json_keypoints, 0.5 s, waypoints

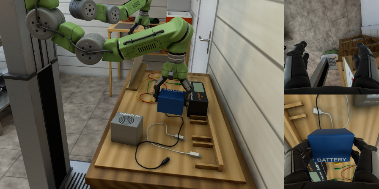R 532 -169 122, -1 0 -100, -99 13 1, 90, tips 19 -53 147, 18 52 147, -18 52 147, -18 -53 147. L 298 612 168, -14 14 -98, 95 -25 -17, 126, tips 18 74 147, 18 -74 147, -18 -74 147, -18 74 147. Base. Camera 515 -992 535, -10 89 -44, 99 13 3
{"right": {"points": [532.9, -169.0, 242.2, 586.3, -176.0, 121.8, 477.6, -161.7, 122.7], "thumb": [18.6, -53.5, 147.2], "index": [18.4, 52.1, 146.8], "middle": [-18.4, 52.4, 146.8], "ring": [-18.4, -53.1, 146.6]}, "left": {"points": [314.2, 595.9, 285.7, 367.6, 593.8, 155.7, 228.3, 630.4, 180.0], "thumb": [18.4, 74.0, 146.6], "index": [18.4, -74.1, 146.5], "middle": [-18.4, -74.1, 146.5], "ring": [-18.4, 74.0, 146.6]}, "base": [0.0, 0.0, 0.000]}

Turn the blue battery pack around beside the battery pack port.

{"right": {"points": [569.6, -188.4, 266.9, 610.7, -165.6, 146.7, 527.4, -210.7, 147.0], "thumb": [18.6, -28.3, 145.9], "index": [18.4, 13.3, 141.6], "middle": [-18.4, 13.4, 141.8], "ring": [-18.4, -12.7, 141.3]}, "left": {"points": [314.2, 596.0, 285.4, 367.7, 594.0, 155.5, 228.3, 630.6, 179.8]}, "base": [-0.1, 0.0, 0.000]}
